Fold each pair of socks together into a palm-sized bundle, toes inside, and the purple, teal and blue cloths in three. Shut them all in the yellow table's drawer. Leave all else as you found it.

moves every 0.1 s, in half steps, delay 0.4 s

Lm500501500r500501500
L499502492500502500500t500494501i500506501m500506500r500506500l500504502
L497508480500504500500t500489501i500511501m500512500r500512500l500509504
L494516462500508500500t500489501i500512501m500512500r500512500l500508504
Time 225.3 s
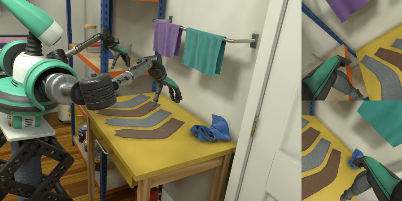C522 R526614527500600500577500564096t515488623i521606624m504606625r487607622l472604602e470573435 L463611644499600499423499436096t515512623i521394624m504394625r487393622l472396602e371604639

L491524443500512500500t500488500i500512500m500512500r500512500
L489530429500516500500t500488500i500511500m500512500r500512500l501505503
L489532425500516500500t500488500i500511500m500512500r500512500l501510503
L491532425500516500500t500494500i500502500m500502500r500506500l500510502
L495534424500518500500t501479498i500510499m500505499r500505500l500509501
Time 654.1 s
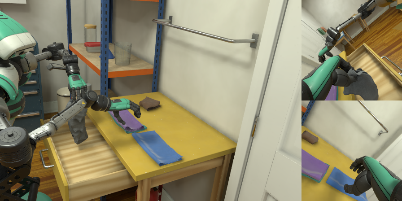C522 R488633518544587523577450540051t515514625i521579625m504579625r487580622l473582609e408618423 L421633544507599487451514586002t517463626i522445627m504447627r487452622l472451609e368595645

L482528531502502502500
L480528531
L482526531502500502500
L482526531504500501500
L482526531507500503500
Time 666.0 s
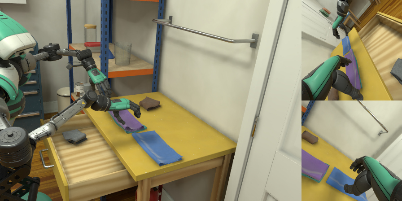C522 R488633518544587523577450540051t515514625i521579625m504579625r487580622l473582609e408618423 L445634581517597515434500575096t515512623i521394624m504394626r487393622l472399604e360598649

L571502542505492493500
L571504542505492495500e529494479
L571506542505492495500
L571506540505492495500
L570510538505492495500
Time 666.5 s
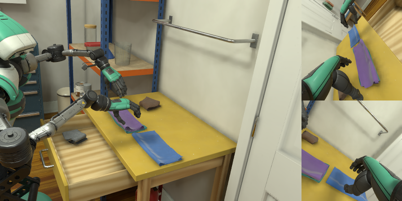C522 R488633518544587523577450540051t515514625i521579625m504579625r487580622l473582609e408618423 L464633593521595521429500570096t515512623i521394624m504394626r487393622l472399604e368598646

L568508538503494493500
L567512538503494495500
L566518536503494495500
L566528533503496495500
L563538531503496495500
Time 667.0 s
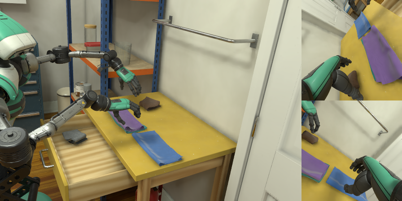C522 R488633518544587523577450540051t515514625i521579625m504579625r487580622l473582609e408618423 L480635603522594526425499566096t515512623i521394624m504394626r487393622l472399604e377598639

L559540528503496495500
L546534521504498497500
L530524514
L513510506502500498500
L504502501
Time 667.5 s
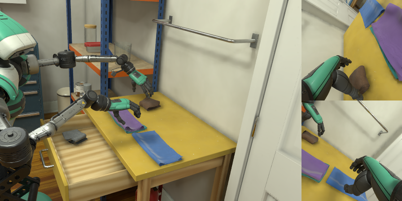C522 R488633518544587523577450540051t515514625i521579625m504579625r487580622l473582609e408618423 L500641614524592530421500562096t515512623i521394624m504394626r487393622l472399604e388602628

hold
hold
hold
hold
Lt500501500i500498500
